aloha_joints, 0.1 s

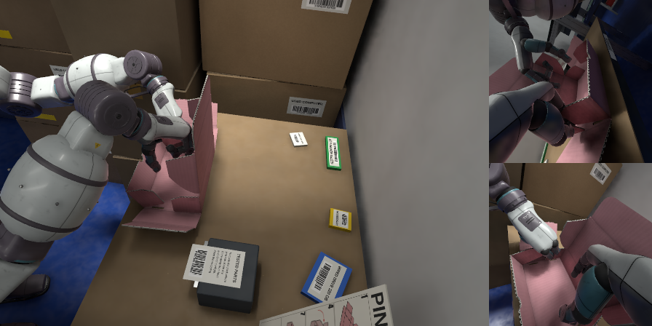R joints 64 13 -31 106 25 -91 15, 750 1 844, -3 1 -100, 91 42 -2, 43, tips 21 16 153, 21 104 154, 9 54 93. L joints 52 22 -14 97 65 -63 -77, 806 131 783, 57 -17 -81, -9 96 -26, 0, tips 17 -51 151, 25 -65 154, 9 -56 79. Torso joints 398. Base. Camera 808 -544 1415, 16 66 -74, 98 -18 5
[0.915, 0.390, -0.236, 1.690, 1.132, -1.107, -1.338, 0.00, 0.017, -0.051, 0.151, 0.025, -0.065, 0.154, 0.009, -0.056, 0.079, 1.125, 0.234, -0.534, 1.845, 0.439, -1.593, 0.254, 0.36, 0.021, 0.016, 0.153, 0.021, 0.104, 0.154, 0.009, 0.054, 0.093, 0.398, 0.000, 0.000, 0.000]

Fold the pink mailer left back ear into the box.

[0.919, 0.386, -0.242, 1.674, 1.126, -1.107, -1.339, 0.00, 0.032, -0.082, 0.136, 0.032, -0.033, 0.137, 0.009, -0.056, 0.079, 1.204, 0.225, -0.532, 1.893, 0.409, -1.716, 0.444, 0.33, 0.021, 0.021, 0.153, 0.021, 0.105, 0.154, 0.009, 0.055, 0.093, 0.398, 0.000, 0.000, 0.000]
